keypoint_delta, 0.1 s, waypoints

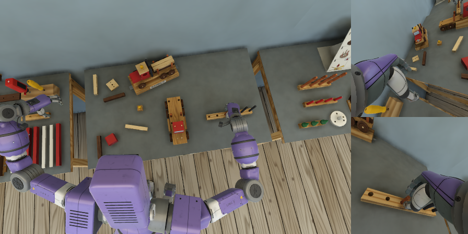R 297 1110 309, 1 100 6, 12 -6 99, 22, tips 15 29 124, 24 65 126, 6 65 125, -10 40 66. L -612 944 283, 0 100 0, -60 0 -80, 67, tips 15 -6 125, 24 -88 126, 6 -88 125, -10 -40 66. Base. Camera 1181, 0 97 25, 100 0 0

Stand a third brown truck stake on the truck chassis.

R500507501501500503499501495t500501500i500500500m500500500r500500499 L500500500498501497503500504t500500500i500500500m500501500r500500500 B500500500
